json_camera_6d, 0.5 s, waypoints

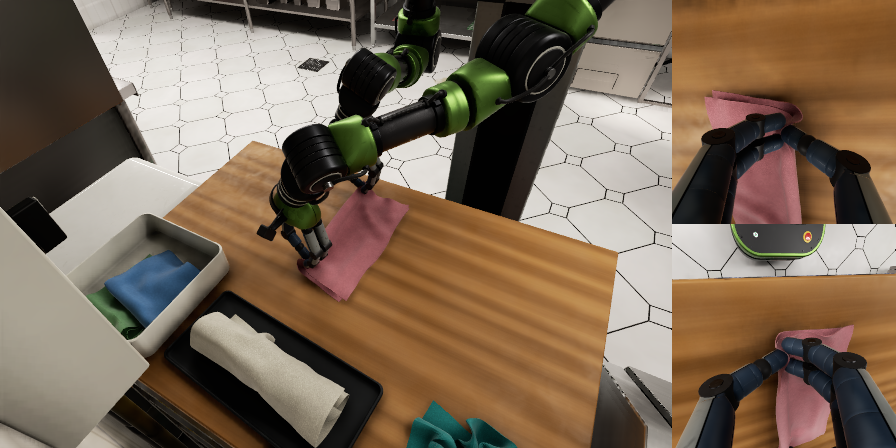R 59 -84 859, 27 81 53, 84 7 -53, 0, tips 0 -5 141, 12 6 144, -12 6 144. L -50 59 733, 14 77 62, -75 -33 58, 0, tips 0 6 141, 12 -7 144, -12 -7 144. Base. Camera 600, -7 -69 -72
{"right": {"position": [0.059, -0.084, 0.859], "rotation": [0.466, -0.587, 0.662, 0.843, 0.067, -0.534], "gripper": 0.000, "thumb": [0.000, -0.005, 0.141], "index": [0.012, 0.006, 0.144], "middle": [-0.012, 0.006, 0.144]}, "left": {"position": [-0.050, 0.059, 0.733], "rotation": [-0.649, 0.547, -0.529, -0.747, -0.329, 0.578], "gripper": 0.000, "thumb": [0.000, 0.006, 0.141], "index": [0.012, -0.007, 0.144], "middle": [-0.012, -0.007, 0.144]}, "base": [0.000, 0.000, 0.000]}

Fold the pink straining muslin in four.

{"right": {"position": [0.052, -0.081, 0.871], "rotation": [0.465, -0.590, 0.660, 0.847, 0.078, -0.526], "gripper": 0.000, "thumb": [0.000, 0.011, 0.132], "index": [0.012, -0.007, 0.137], "middle": [-0.012, -0.008, 0.137]}, "left": {"position": [-0.058, 0.061, 0.744], "rotation": [-0.649, 0.542, -0.534, -0.750, -0.335, 0.570], "gripper": 0.000, "thumb": [0.000, -0.010, 0.132], "index": [0.012, 0.008, 0.137], "middle": [-0.012, 0.007, 0.137]}, "base": [0.000, 0.000, 0.000]}
